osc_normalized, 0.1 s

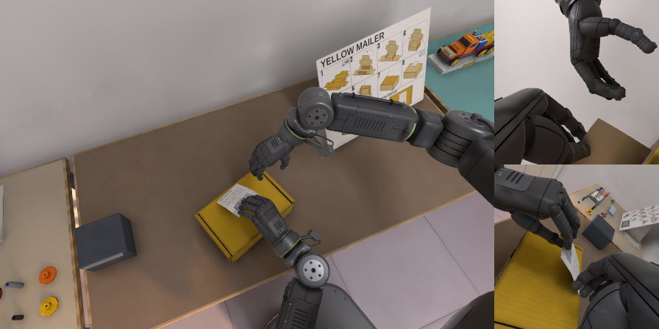R 519 -83 165, -3 1 -100, 23 97 0, 50, tips 13 9 104, 17 71 105, 3 71 105, -10 71 102, -23 73 92. L 487 12 158, 83 23 -52, -55 12 -83, 0, tips 13 -35 104, 18 -45 105, 2 -42 105, -11 -39 101, -23 -40 92. Base. Camera 296 134 793, 39 -25 -89, -59 -81 -3

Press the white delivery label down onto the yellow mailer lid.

[0.023, 0.096, -0.063, -0.032, 0.016, 0.004, -0.24, 0.000, 0.000, 0.000, 0.000, 0.000, 0.000, 0.000, 0.000, 0.000, 0.000, 0.000, 0.000, 0.000, 0.000, 0.000, -0.037, 0.002, -0.057, 0.001, -0.022, -0.004, 1.00, 0.000, 0.000, 0.000, 0.000, 0.000, 0.000, 0.000, 0.000, 0.000, 0.000, 0.000, 0.000, 0.000, 0.000, 0.000, 0.000, 0.000, 0.000]
